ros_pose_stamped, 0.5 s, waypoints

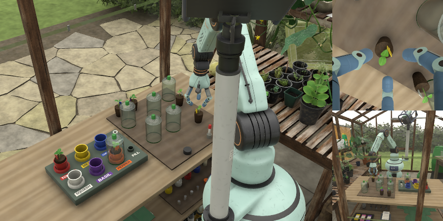R 437 -252 133, 0 1 -100, 99 14 0, 49, tips 0 -33 146, 28 16 147, -28 16 147. Base. Camera -423 753 1076, 58 -55 -60, -68 -73 1
pose: {position: {x: 0.4366, y: -0.2523, z: 0.1333}, orientation: {x: -0.658, y: -0.753, z: -0.002, w: 0.004}}
gripper: {position: 0.0492}
thumb: {thumb_x: 0.0000, thumb_y: -0.0326, thumb_z: 0.1464}
index: {index_x: 0.0281, index_y: 0.0163, index_z: 0.1467}
middle: {middle_x: -0.0284, middle_y: 0.0164, middle_z: 0.1465}
base: {forward: 0.0000, left: 0.0000, turn_left: 0.000}

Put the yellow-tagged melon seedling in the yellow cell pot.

pose: {position: {x: 0.4358, y: -0.2654, z: 0.1265}, orientation: {x: -0.661, y: -0.751, z: -0.002, w: 0.003}}
thumb: {thumb_x: 0.0000, thumb_y: -0.0322, thumb_z: 0.1465}
index: {index_x: 0.0283, index_y: 0.0166, index_z: 0.1462}
middle: {middle_x: -0.0281, middle_y: 0.0161, middle_z: 0.1463}
